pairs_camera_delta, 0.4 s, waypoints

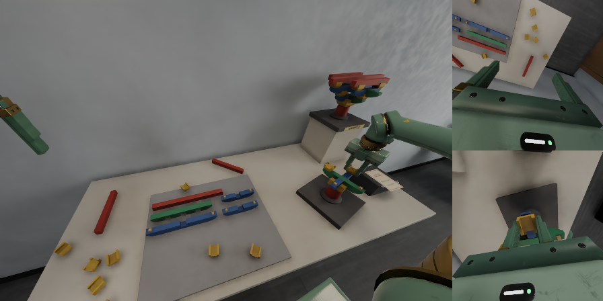R 516 79 616, 0 79 61, 52 53 -67, 31. L -389 7 250, 0 79 61, -92 24 -31, 110. Base. Head -23 38. Camera 599, 0 -79 -62

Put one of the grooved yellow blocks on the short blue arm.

R: position x=+0 y=+0 z=+0 rotation rx=+0.0 ry=+0.0 rz=+0.0 grip=+13 | L: position x=+0 y=+0 z=+0 | base forward=+0 left=+0 turn_left=+0.0
